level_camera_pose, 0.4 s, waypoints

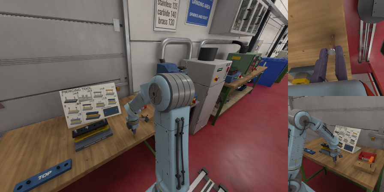R -65 517 452, 0 100 2, 56 2 -83, 17. Base. Camera 585, 0 48 88, 100 0 0
R484629363500600502556502417017 B500500500

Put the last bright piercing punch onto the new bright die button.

R473618364500600501556501417000
